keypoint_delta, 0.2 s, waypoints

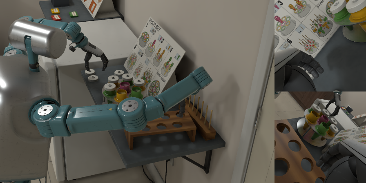R 184 923 1338, 0 100 0, -50 0 86, 48, tips 15 15 124, 21 78 125, 4 78 125. L -174 980 1764, 1 100 0, -99 1 -12, 59, tips 15 -10 124, 21 -84 125, 4 -83 125. Base. Camera 1055, 2 53 85, 100 -3 0

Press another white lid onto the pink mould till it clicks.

R500500500498500504503500497t500499500i500499500 L487531511494498504504500498t500500500i500500500m500500500 B500500500
